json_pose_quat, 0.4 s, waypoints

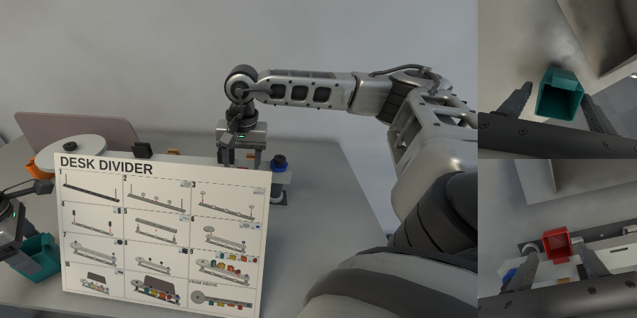R 405 -317 913, 0 0 -100, 72 69 0, 64. L 566 141 820, 0 0 -100, -100 6 0, 80. Base. Head -40 38. Camera 106 -56 1250, 60 -51 -62, -64 -76 0
{"right": {"position": [0.405, -0.317, 0.913], "rotation": [0.000, -0.394, -0.919, 0.000], "gripper": 0.064}, "left": {"position": [0.566, 0.141, 0.820], "rotation": [0.002, 0.686, -0.728, -0.001], "gripper": 0.080}, "base": [0.000, 0.000, 0.000], "head": [-0.700, 0.664]}

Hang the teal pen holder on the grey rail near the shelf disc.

{"left": {"position": [0.566, 0.140, 0.820], "rotation": [-0.003, 0.686, -0.728, -0.002], "gripper": 0.061}}
